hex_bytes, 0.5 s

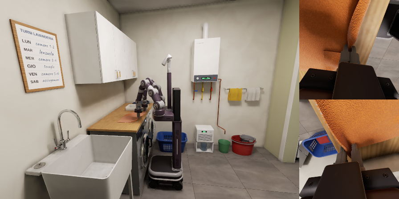R -93 580 2027, 0 98 21, -98 -4 22, 15. L -168 579 1704, -5 100 0, 97 5 -22, 5. Base. Camera 1484, -1 19 98, 100 3 0

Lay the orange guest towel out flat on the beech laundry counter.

8057F580C800800800C19800800800800800800FFF800800800
